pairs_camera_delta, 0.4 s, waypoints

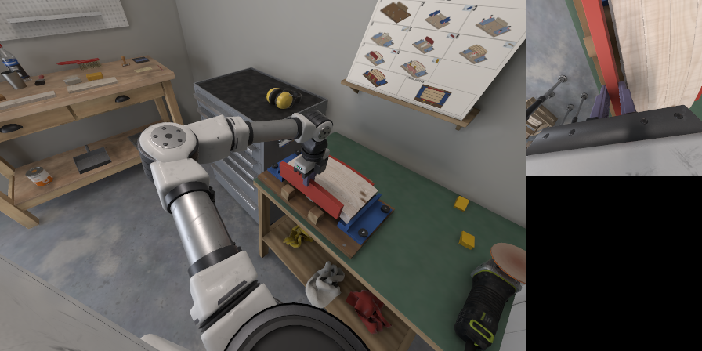R 157 17 707, 8 65 75, 76 -53 38, 18. Base. Head 22 45. Camera 663, 0 -71 -71

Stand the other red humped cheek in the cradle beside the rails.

position x=+7 y=-5 z=+3 rotation rx=+1.1 ry=+1.4 rz=-1.0 grip=-17 | base forward=+0 left=+0 turn_left=+0.0 | head pan=-0.1 tilt=+0.0
